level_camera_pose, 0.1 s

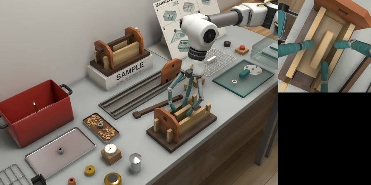R 133 776 843, -20 95 -23, -63 5 77, 46, tips 0 -31 200, 24 14 199, -25 14 200. Base. Camera 865, -2 63 77, 100 3 0
R533694461480595477437505577046t500500500i500500500m500500500 B500500500

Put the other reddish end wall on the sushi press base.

R533687465479595477437505577048t500499500i499500500m499502500
